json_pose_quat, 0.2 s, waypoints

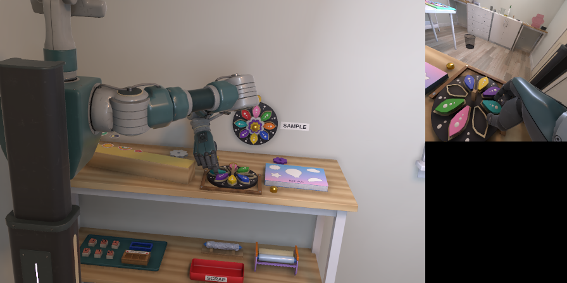R 431 -366 31, 1 -35 -94, -100 -3 0, 20, tips 15 21 124, 15 70 125, 6 43 73, -10 41 65, -21 39 59. Base. Camera -943 -445 639, 94 7 -34, 9 -99 5
{"arm": {"position": [0.431, -0.366, 0.031], "rotation": [0.123, 0.708, -0.684, 0.128], "gripper": 0.020, "thumb": [0.015, 0.021, 0.124], "index": [0.015, 0.070, 0.125], "middle": [0.006, 0.043, 0.073], "ring": [-0.010, 0.041, 0.065], "little": [-0.021, 0.039, 0.059]}, "base": [0.000, 0.000, 0.000]}

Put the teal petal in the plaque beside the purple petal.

{"arm": {"position": [0.431, -0.361, 0.041], "gripper": 0.023, "thumb": [0.015, 0.021, 0.125], "index": [0.014, 0.072, 0.125], "middle": [0.006, 0.044, 0.073]}}
